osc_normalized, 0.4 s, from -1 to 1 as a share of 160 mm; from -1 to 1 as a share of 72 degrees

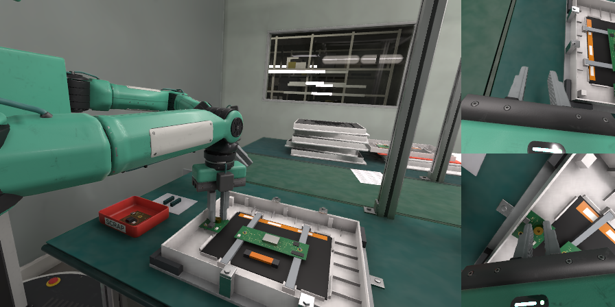R 645 10 35, 0 1 -100, 83 55 0, 17. L 683 221 100, 74 -20 -64, -26 -96 0, 32. Base. Camera 745 -466 308, -15 96 -25, 98 17 5

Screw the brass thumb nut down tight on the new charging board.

[0.000, -0.002, 0.001, 0.000, -0.005, -0.039, 1.00, 0.000, 0.000, 0.000, 0.000, 0.000, 0.000, 0.42, 0.000, 0.000, 0.000]
